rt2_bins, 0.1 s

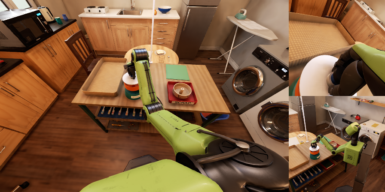R 660 -75 184, 0 -1 -100, 97 25 0, 28, tips 15 24 124, 24 67 126, 6 67 126, -10 43 56. Base. Head -15 52. Camera 123 -20 632, 60 -16 -79, -26 -97 0

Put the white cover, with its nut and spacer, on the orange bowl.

0 128 128 125 128 128 128 222 128 128 128 128 128 128 128 128 128 128 128 128 128 128 128 128 128
